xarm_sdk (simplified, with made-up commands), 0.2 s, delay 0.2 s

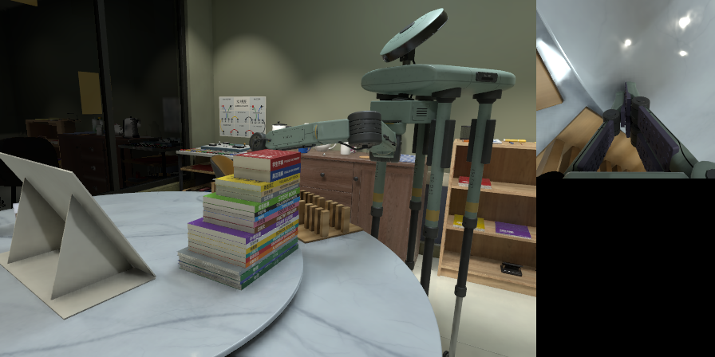R 759 -123 17, 26 -5 -96, 95 -17 27, 0. Base. Camera 1203 956 379, -44 -88 -21, -90 44 1
arm.set_servo_cartesian([758.9, -123.3, 17.1, 164.4, 0.4, 79.9])
arm.set_gripper_position(0)
base.move(0.0, 0.0, 0.0)

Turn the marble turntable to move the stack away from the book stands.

arm.set_servo_cartesian([748.0, -87.8, 13.1, 164.9, 0.2, 80.1])
base.move(0.0, 0.2, 0.0)
